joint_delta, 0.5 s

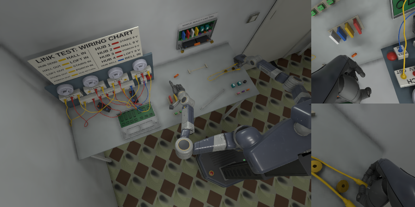R joints 28 59 -78 36 55 -35 10, 692 -262 9, 1 0 -100, 100 6 1, 0, tips 18 35 106, 19 56 108, 7 44 68, -10 40 60, -21 39 54. L joints 74 86 -106 97 41 -29 -109, 609 383 251, 99 17 0, -4 25 97, 16, tips 15 -25 124, 15 -69 125, 6 -44 74, -10 -40 66, -22 -39 59. Torso joints 692. Base. Camera 57 663 1474, 34 -10 -93, -34 -94 -3

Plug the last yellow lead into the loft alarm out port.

R537563489644500380544501t501512494i503488492m500500497r500501496l500501498 L463568518616558493482499t500501500i500500500m500500499r500500500l500500499 B500500500
